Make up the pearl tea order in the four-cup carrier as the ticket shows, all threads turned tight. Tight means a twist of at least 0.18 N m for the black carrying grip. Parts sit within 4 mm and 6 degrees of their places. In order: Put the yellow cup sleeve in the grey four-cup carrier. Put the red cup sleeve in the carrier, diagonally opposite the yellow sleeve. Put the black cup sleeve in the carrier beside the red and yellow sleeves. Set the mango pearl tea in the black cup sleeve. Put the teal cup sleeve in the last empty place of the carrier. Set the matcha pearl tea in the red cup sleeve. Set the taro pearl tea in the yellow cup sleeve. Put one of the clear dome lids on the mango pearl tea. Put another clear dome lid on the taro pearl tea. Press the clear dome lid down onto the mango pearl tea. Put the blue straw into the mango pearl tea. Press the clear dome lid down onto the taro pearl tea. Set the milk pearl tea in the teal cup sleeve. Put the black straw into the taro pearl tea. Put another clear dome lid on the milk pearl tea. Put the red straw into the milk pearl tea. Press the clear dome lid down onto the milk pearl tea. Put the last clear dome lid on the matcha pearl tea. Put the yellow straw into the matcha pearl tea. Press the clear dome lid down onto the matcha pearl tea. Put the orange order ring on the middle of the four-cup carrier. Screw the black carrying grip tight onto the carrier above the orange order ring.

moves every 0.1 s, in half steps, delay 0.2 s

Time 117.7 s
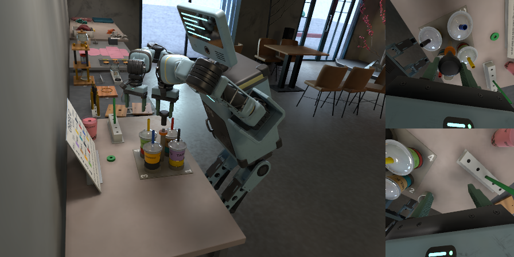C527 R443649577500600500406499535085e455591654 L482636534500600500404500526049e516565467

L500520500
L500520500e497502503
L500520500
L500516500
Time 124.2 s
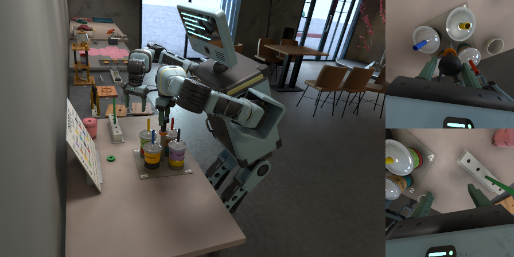C527 R443649577500600500406500535085e455591654 L483642534500600500499500600059e510578463

L500500500500394500500
L500500500500394500500e511470511
L500500500500394500500
L501500502499398498500
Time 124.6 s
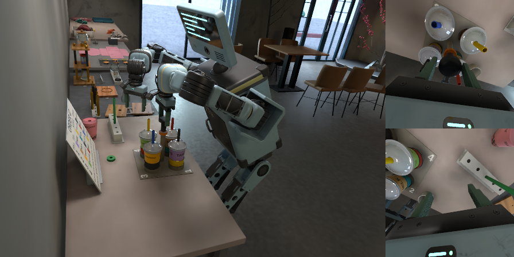C527 R442649577500600500406499535085e455592654 L482642534500600500428500569059e513572465

L501500502499408498500e511470515
L500500500500424500500
L499500498500456500500
L500500500500484500500
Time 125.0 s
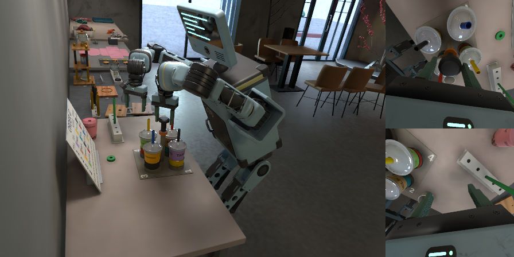C527 R442649577500600500406500535085e455591654 L482642534500600500401500514059e515566468

hold
L500500500500502500487
hold
L500500500500500500500
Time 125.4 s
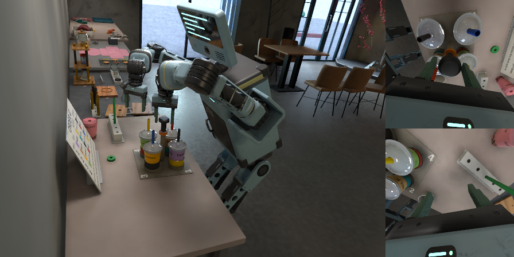C527 R442649577500600500406500535085e455591654 L482642534500600500400500501057e515565468

hold
hold
hold
L500500500500532500500
L500500500500564500500
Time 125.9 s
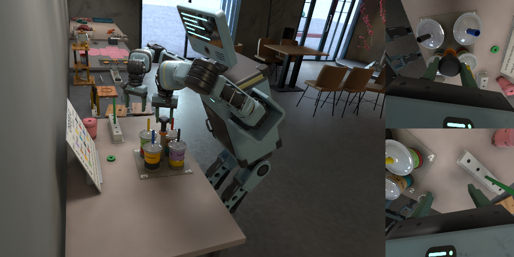C527 R442649577500600500406500535085e455591654 L482642534500600500400500501049e515565468

L502500499501586502500e491524489
L502500499501598502500
L502500499500604500500
L502500499502606499500e491528489
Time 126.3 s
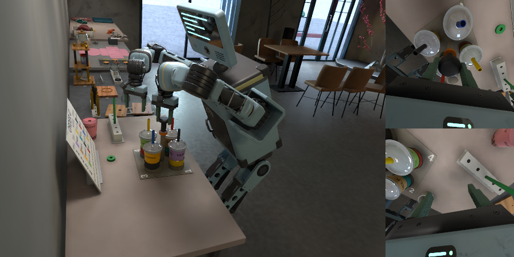C527 R442649577500600500406500535085e455591654 L482643534500600500418500557049e513570466

L502500499502606499500
L502500499501606502500
L502500499501606502500
L502500499500608500500e492524492
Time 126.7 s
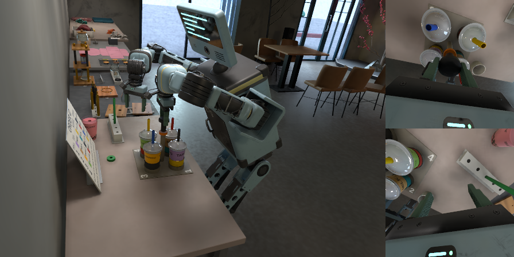C527 R442649577500600500406500535085e455592654 L482643534500600500482500598049e511577463

L502500499502606499500
L502500499502606499500
L502500499500604500500e493524494
L502500499501606502500
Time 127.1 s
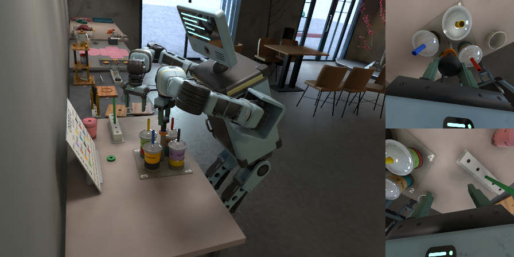C527 R442649577500600500406500535085e455591654 L482643534500600500565500576049e509583462

L501500497501606502500
L501500497500606500500e496520495
L501500497500606500500
L501500497500606500500
